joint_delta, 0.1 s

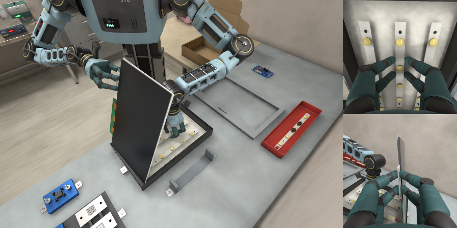R joints 27 44 -59 138 3 -26 111, 395 58 277, 54 84 -7, 80 -49 35, 0, tips 19 -7 130, 19 5 130, -19 7 130, -19 -5 130. L joints 35 57 -59 115 58 -84 -80, 389 233 20, 1 -1 -100, 66 75 0, 17, tips 19 17 130, 19 -16 130, -19 -16 130, -19 17 130. Torso joints 739. Base. Camera 814 309 645, -63 -12 -76, -14 99 -3

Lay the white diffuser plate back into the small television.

R504500499499505497500500t500521487i500482491m500468476r500529479 L511499505505511480502499t500500500i500501500m500501500r500500500
